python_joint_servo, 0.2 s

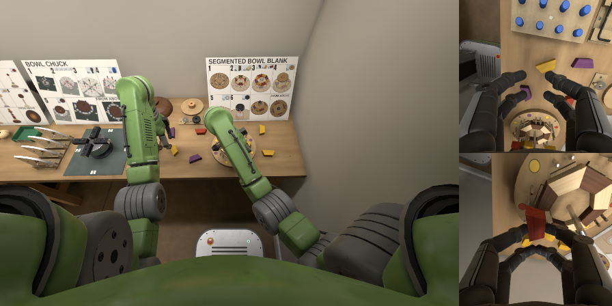R joints -34 -7 57 66 81 161 107, 475 -59 93, 16 -38 -91, 92 39 0, 20, tips 18 -16 147, 18 20 147, -18 6 143, -18 -5 143. L joints 9 -18 88 47 111 158 -69, 483 264 135, 0 0 -100, 99 15 0, 27, tips 18 22 147, 18 -22 147, -18 -21 146, -18 22 147. Torso joints 684. Base. Head 0 60. Camera 99 1 714, 49 0 -87, 0 -100 0
right.servo_j([-0.585, -0.125, 0.998, 1.145, 1.421, 2.805, 1.864])
right.gripper.move(0.020)
right.move_thumb(0.018, -0.016, 0.147)
right.move_index(0.018, 0.020, 0.147)
right.move_middle(-0.018, 0.006, 0.143)
right.move_ring(-0.018, -0.005, 0.143)
left.servo_j([0.163, -0.322, 1.527, 0.826, 1.945, 2.752, -1.204])
left.gripper.move(0.027)
left.move_thumb(0.018, 0.022, 0.147)
left.move_index(0.018, -0.022, 0.147)
left.move_middle(-0.018, -0.021, 0.146)
left.move_ring(-0.018, 0.022, 0.147)
torso.move(0.684)
base.move(0.000, 0.000, 0.000)
head.move(0.000, 1.052)

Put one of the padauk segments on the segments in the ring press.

right.servo_j([-0.588, -0.113, 0.957, 1.165, 1.437, 2.780, 1.880])
right.gripper.move(0.005)
right.move_thumb(0.018, 0.001, 0.139)
right.move_index(0.018, -0.005, 0.136)
right.move_middle(-0.018, -0.007, 0.136)
right.move_ring(-0.018, 0.007, 0.136)
left.servo_j([0.163, -0.320, 1.526, 0.825, 1.945, 2.752, -1.204])
left.move_index(0.018, -0.021, 0.147)
